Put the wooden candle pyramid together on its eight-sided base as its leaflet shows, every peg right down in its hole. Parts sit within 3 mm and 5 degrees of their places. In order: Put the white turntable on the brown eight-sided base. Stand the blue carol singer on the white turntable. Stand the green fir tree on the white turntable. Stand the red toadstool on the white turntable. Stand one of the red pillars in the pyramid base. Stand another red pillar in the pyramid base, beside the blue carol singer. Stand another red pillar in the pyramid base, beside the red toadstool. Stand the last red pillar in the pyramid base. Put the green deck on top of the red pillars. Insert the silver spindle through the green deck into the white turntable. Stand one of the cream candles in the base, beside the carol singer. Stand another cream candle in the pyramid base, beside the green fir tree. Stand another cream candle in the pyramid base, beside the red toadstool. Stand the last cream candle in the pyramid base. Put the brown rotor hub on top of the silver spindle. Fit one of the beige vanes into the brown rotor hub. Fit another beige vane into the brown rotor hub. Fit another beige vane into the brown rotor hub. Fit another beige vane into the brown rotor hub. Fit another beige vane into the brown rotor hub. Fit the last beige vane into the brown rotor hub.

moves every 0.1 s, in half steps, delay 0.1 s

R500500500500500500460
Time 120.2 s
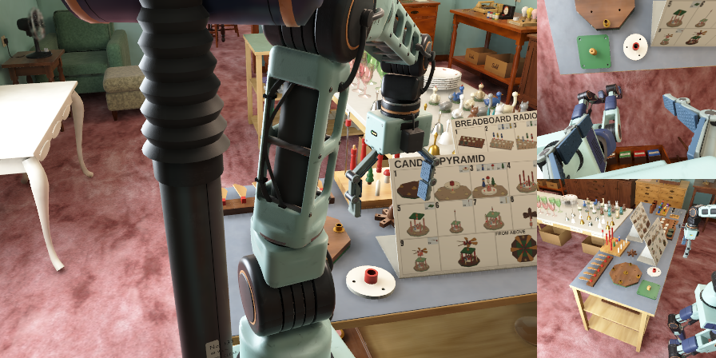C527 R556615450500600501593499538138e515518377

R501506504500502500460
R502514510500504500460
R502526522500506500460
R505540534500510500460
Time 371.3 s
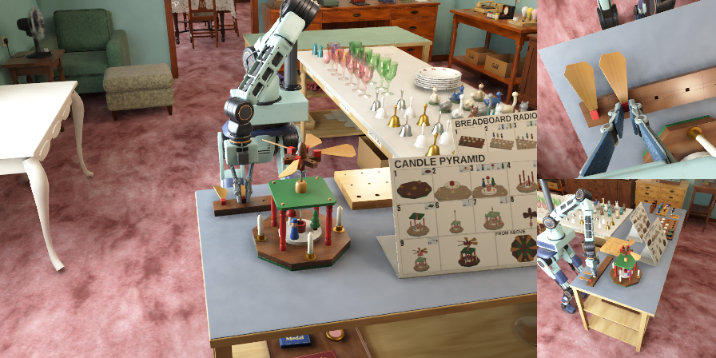C527 R478686589501600498598500519013e523557636

R502482499
R500476500501500502500
R500478500
R499490498500500500500
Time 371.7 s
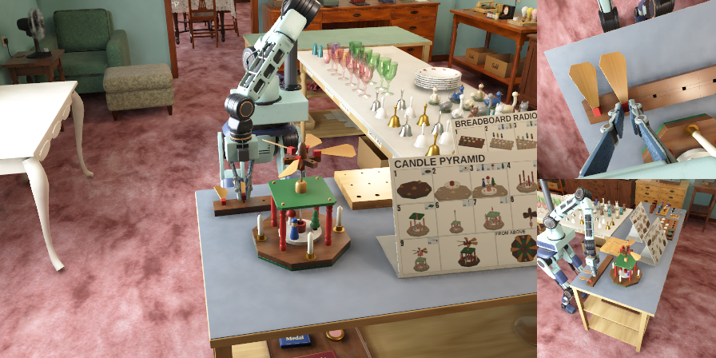C527 R479683589500600498598500519013e524555638

hold
hold
hold
R501482497500496500500
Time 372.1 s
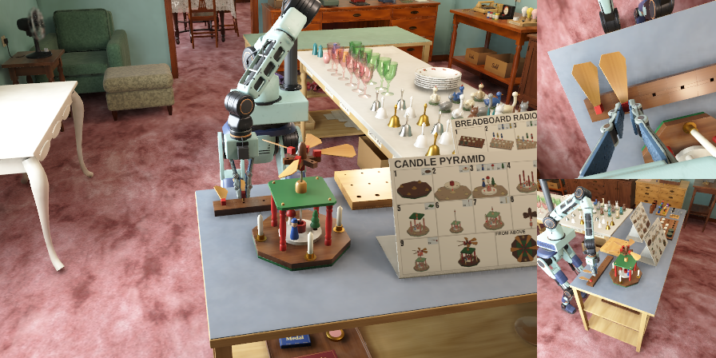C527 R478682589500600498598500519013e524554638

R499462494500490500500
R499440487500482500500
R496424480500474500500
R496410476502466499500
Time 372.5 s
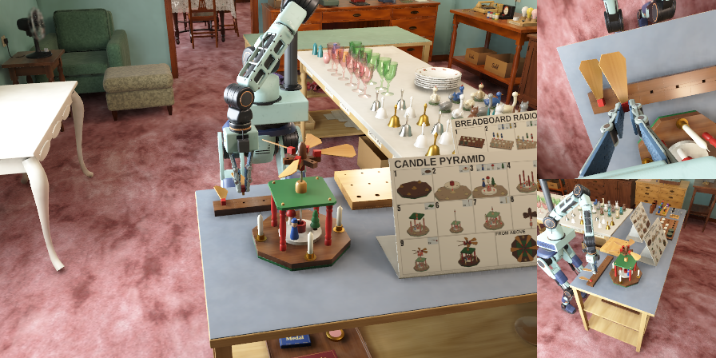C527 R478674588500600498597501526013e524550642

R493402470502460499500
R494400466502456499500e483472521
R495400463502452499500
R500402461502450499500
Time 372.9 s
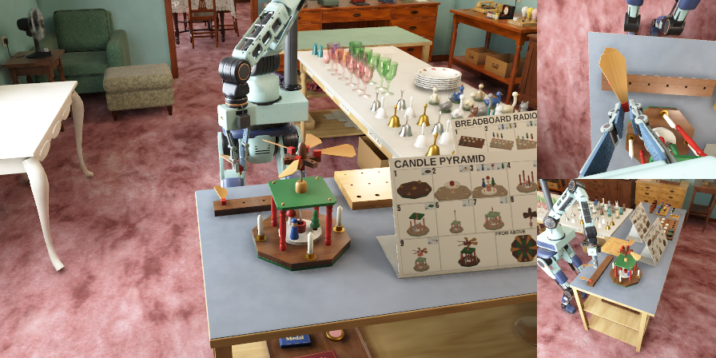C527 R477653582501600498585500553013e520543648

R506402458500446500500
R514406452500444500500
R523410448502442499500
R533420442502438499500
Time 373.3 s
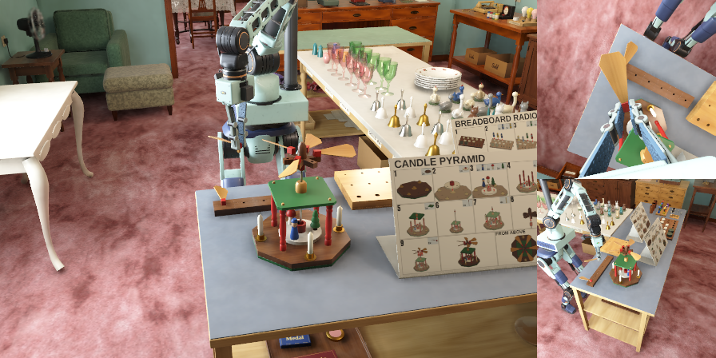C527 R478631573500600499557501582013e515539650

R547430438500434500500
R562448432500436500500
R573468431500442500500
R581492430499452498500
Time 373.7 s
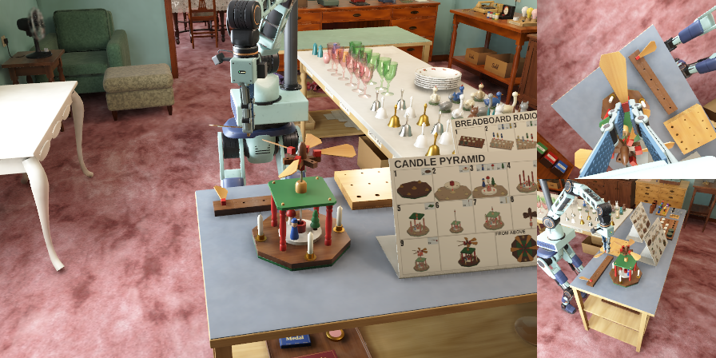C527 R488614560500600500513500599013e512542644

R585508435499464498500
R577524442499478498500
R566532451499488498500
R545534469499494498500
